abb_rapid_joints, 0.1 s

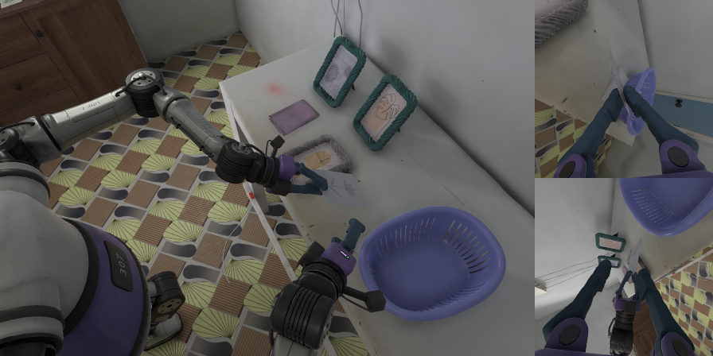R joints 55 48 -34 107 -110 62 116, 603 -216 241, 68 54 -50, -60 2 -80, 40. L joints 85 16 -90 89 34 -55 -17, 646 -42 146, 77 -34 -53, 53 -11 84, 1. Torso joints 159. Camera 414 -456 865, 15 56 -81, 91 -41 -11
T_ROB_R: MoveAbsJ [55.0,48.2,-33.8,106.8,-110.3,62.4,116.5], vmax, fine, tool0;
T_ROB_R: g_MoveTo 40.0;
T_ROB_L: MoveAbsJ [84.6,15.7,-89.8,88.6,34.1,-55.4,-16.9], vmax, fine, tool0;
T_ROB_L: g_MoveTo 1.2;
Set_torso [159.4];

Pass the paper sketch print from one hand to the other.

T_ROB_R: MoveAbsJ [55.2,48.4,-33.6,106.6,-109.8,62.6,116.2], vmax, fine, tool0;
T_ROB_L: MoveAbsJ [81.4,10.9,-92.6,83.1,27.0,-57.7,-14.3], vmax, fine, tool0;
T_ROB_L: g_MoveTo 0.0;
